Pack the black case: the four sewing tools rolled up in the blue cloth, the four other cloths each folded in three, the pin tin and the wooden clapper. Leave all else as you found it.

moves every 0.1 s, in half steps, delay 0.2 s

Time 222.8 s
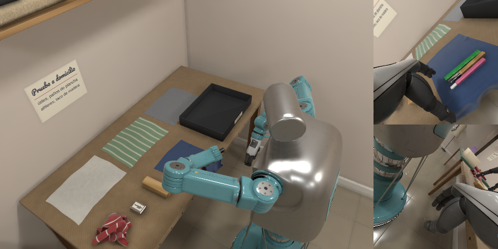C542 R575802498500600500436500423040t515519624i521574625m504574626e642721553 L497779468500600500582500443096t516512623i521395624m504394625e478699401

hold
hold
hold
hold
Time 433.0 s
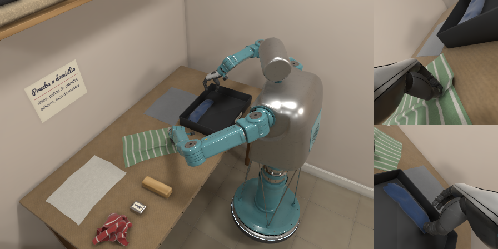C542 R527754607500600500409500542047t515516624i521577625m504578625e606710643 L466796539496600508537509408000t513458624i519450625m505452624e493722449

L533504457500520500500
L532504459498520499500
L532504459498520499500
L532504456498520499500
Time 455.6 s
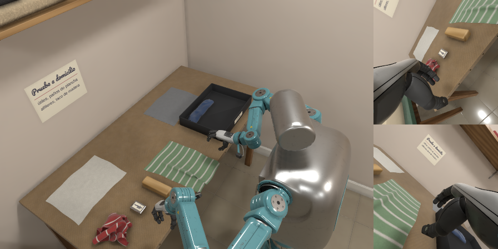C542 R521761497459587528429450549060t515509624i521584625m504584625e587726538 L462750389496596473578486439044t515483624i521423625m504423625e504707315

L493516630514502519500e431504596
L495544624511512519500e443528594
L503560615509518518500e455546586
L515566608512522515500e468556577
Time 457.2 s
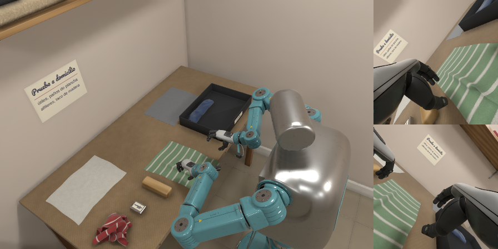C542 R521761497459587528429450549060t515509624i521584625m504584625e587726538 L482778465474595517561530426044t515483624i521423625m504423625e483738370

L500500500
hold
hold
R502512497502500501500 L510502492506496502500t500502500i500498500m500499500
R507524493502500504500 L521506483511490505500m500498500
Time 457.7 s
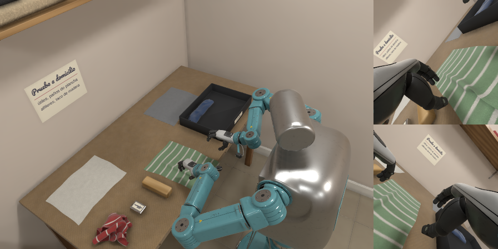C542 R521761497459587528429450549060t515509624i521584625m504584625e587726538 L483778466474595519560531426044t515483624i521423625m504423625e483739370

R511534491502500504500 L531510475513486509500t500503500i500497500m500497500
R512540489504500505500 L536510471515484510500m500498500
R512546489504500505500e496530485 L542510470517484511500t500503500i500497500m500498500
R513548487504500508500e496530485 L543512468518484512500i500498500m500498500
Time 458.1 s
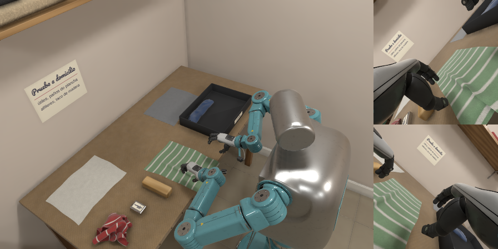C542 R522767496457585530430448548060t515509624i521584625m504584625e587729537 L488780463469592524564539434049t515485624i521421625m504421625e486744368

R513550487504500508500e498532484 L539512471517484514500t500503500i500497500m500497500
R513550487504500508500e499536483 L537514474517484514500i500498500
R511548491506500506500e508544484 L532516478514488514500t500503500i500497500m500497500
R510546492506500506500e520552484 L525518481513492516500
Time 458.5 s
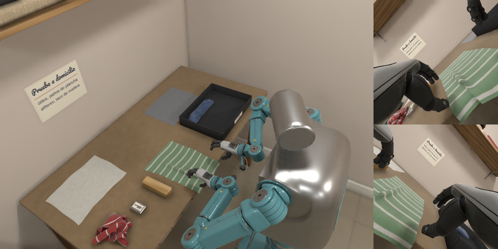C542 R525777493452582533433442547060t515509624i521584625m504584625e586736534 L496782456457585531567553447055t515488624i521418625m504418625e491752366

R510546492506500509500e525554483 L518524488512496515500i500499500
R512548493507500512500e529552481 L516532491510498514500e516516498
R510550492508500513500e530552477 L510542492508500513500
R509550494510500514500e531550475 L509548494510500514500
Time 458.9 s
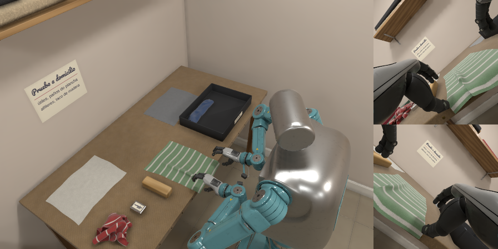C542 R527787492448577536437436544060t515509624i521584625m504584625e589746531 L500786453447577537563564457059t515490624i521416625m504416625e497759366

R509546494510500514500e531548475 L509552494508500513500
R509542494508498513500e530542477 L508550496507500512500
R508536496507498512500e526534479 L505542496506500509500
R506528499506500509500e519524482 L504532498504500508500
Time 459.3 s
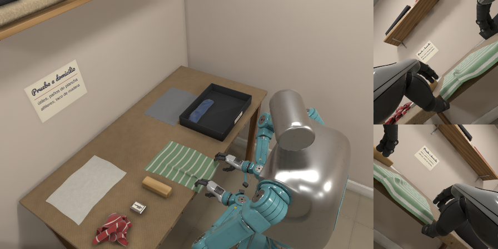C542 R528796490441569542443428539060t515509624i521584625m504584625e596757526 L502795452440568542556573461059t515490624i521416625m504416625e501763366

R503516499 L504518498
L501506498502500501500
L500502500
hold
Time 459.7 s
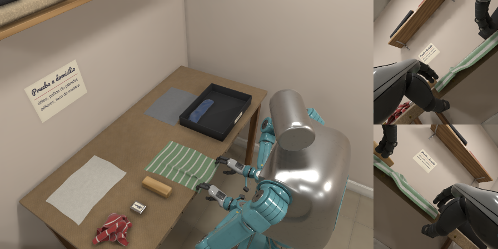C542 R529801490437564544447423536060t515509624i521584625m504584625e600762522 L503801451437564543553577463059t515490624i521416625m504416625e504766366

hold
hold
hold
R500498500
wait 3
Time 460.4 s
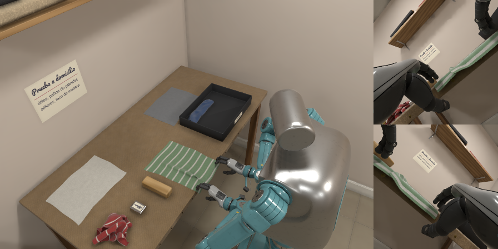C542 R529801490437564544447424536060t515509624i521584625m504584625e600762522 L503801451437564544553577464059t515490624i521416625m504416625e504766366

R491500506 L492500504
R484500513e508502503 L485498512
R478500519e515504503 L476498518
R475500519 L475500519
